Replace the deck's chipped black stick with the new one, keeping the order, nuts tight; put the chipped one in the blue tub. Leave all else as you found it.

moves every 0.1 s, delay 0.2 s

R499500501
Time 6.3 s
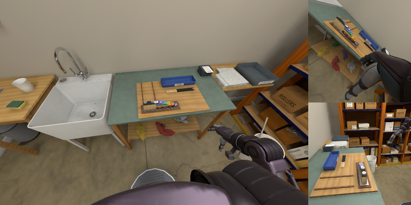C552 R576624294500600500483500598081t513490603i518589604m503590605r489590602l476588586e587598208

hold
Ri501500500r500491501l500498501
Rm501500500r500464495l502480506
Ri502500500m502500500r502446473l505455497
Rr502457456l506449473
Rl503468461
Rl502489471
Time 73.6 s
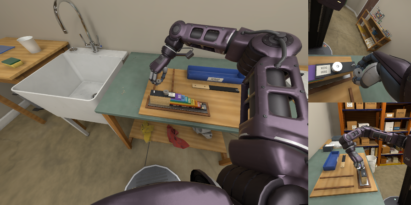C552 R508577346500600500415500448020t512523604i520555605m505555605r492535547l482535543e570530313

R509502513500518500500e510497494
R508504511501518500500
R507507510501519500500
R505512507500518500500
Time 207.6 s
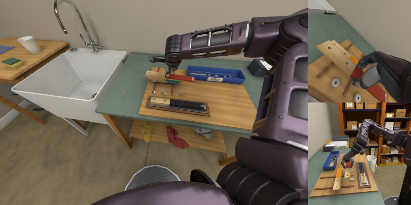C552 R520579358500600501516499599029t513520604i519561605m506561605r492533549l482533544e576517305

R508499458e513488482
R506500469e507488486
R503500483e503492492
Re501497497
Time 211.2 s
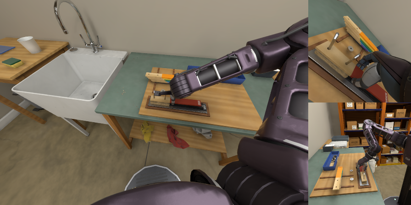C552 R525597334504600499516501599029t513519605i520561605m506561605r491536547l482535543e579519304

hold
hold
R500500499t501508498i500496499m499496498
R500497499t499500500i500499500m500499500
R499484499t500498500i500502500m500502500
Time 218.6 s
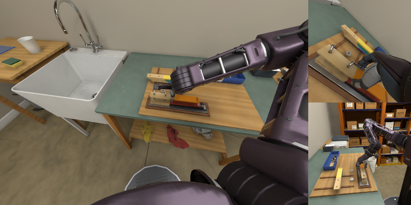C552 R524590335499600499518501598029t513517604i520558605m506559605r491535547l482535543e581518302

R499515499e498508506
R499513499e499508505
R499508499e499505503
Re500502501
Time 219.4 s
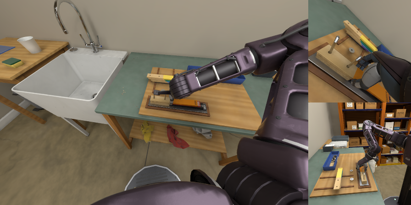C552 R524597335499600500518500598029t513517604i520559605m505559605r491536547l482535543e579521305

R500498500t499499500i500501500m500501500r500499500
R500485500t500497500i500503500m500503500
R499470500t500496500i500505500m500505500
R498457503t500484499i500518499m500516500r500500503l500500502e506477483
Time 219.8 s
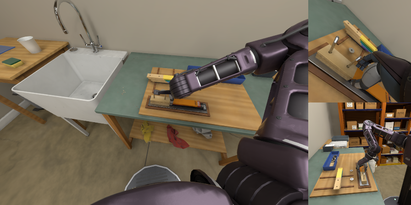C552 R524596335499600499518501598032t513515605i520560606m505560605r491535547l482535543e579521305

R497455511t500476499i500526499m500525501r500499503l500499503e503477484
R493469528t500481499r500499506l501498505e494487496
R490489544m500512500l500499503e485499510
R489504552l500500503e480507518
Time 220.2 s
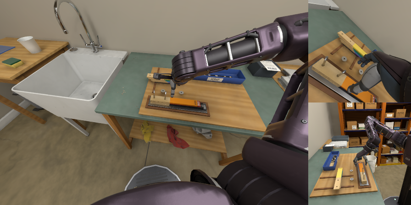C552 R523579339499600500518500598072t513496605i520582606m505580606r491534550l481534545e581512299

R489510553500499500500r500500502l500500501e478511520
R489513552501498500500r500500502l501500502e479519522
R490514550e479525522
R491516547
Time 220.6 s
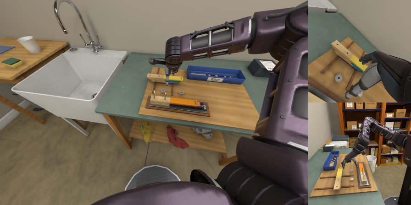C552 R519581360499600498517502598081t513491604i520587605m505587606r491534554l482533549e573514305

R492516540502500499500
R494518525
R497519510
R499512502
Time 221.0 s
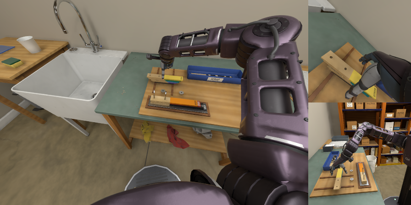C552 R515587379500600499516501599081t513491604i520587605m505587606r491534555l482533550e563523313

R500504500
R500501499500500500500
R499500498
R499500498t500508501i500494501m500495500
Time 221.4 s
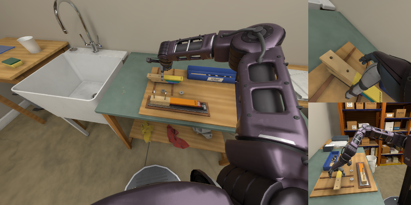C552 R515591381500600500516500599081t513491604i520587605m505587606r491534555l482533550e561527315

R499503498t500515501i500486501m500489500
R500507497i500486500m500489499
R500508497t500510500i500489500m500489500
R499506499t500510500i500489500m500488500
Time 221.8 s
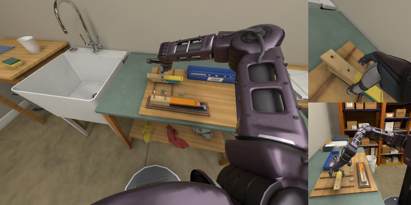C552 R515593380500600500516500599065t513502605i520578606m505580606r491534555l482533550e561527315

Rt500512500i500488500m500488500
R499500499t500511500i500488500m500488500
Rt500510500i500487500m500488500
Rt500511500i500491500m500488500
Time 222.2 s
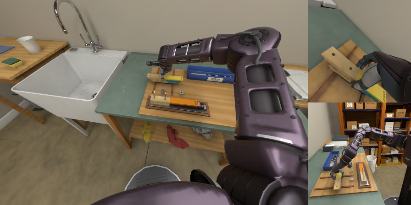C552 R515595380500600500516500599038t513514605i520563606m505565605r491534555l482533550e561529316

Rt500504499i499498499m500500499
Rt501512497i498497498m500499498r500500499l500500499
Rt502518495i498494498m499496497r500500497l500500498
Ri499492498m499494498
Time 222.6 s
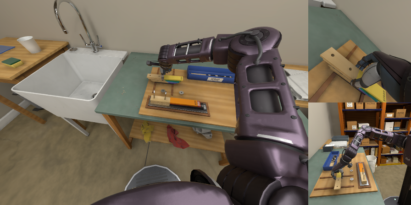C552 R515595380500600500516500599031t512516606i520559606m506560606r491534555l482533550e561528316

Rt502517495i499488497m500491497l501500498
R499498499r500500498l501501498
R499491499r500500498
R499482496r500500498l500500498
R501476484e510482491
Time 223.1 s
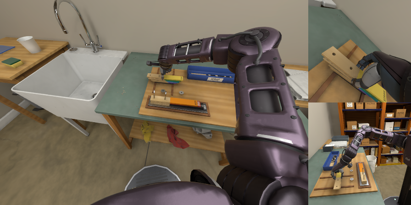C552 R515595380500600500516500599029t513518604i520559605m506560605r492534552l482533547e561528316

R503473470i499490498m499492498r500500498l500500498e518478486
R506475459e523479483
R506479452e524480481
R506482450r500501498l500501499
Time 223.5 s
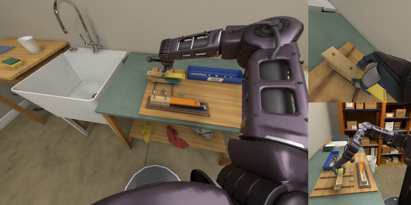C552 R516585372500600500516500599029t513518604i520559605m505560605r492534549l482534545e568520310

R506484449
R506489449
R506493450e515486482
R504497459e507483484
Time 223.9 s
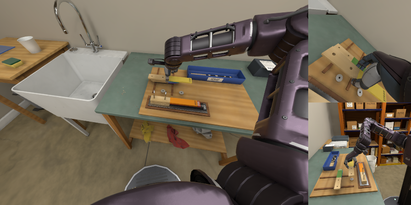C552 R519578354500600501516499599029t513518604i520559606m505560605r492535548l482535543e575515304

R503499469e504488489
R501501483r500501499l500500499e503495494
hold
R499500499
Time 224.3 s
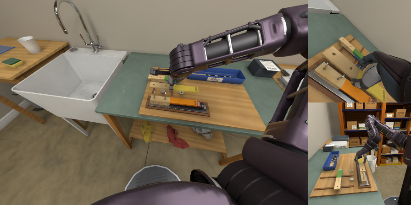C552 R521577336500600501516499599029t513518604i520559606m505560605r492535547l482535543e580510298

hold
R499500499
R499504499
R499507499500501499500
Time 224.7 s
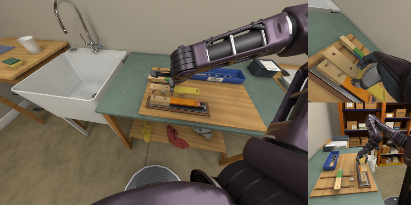C552 R521577335500600500516500599029t513518604i520559606m505560605r492536547l481535542e580509298

R498507499
R498507499
R499507499
R500507500
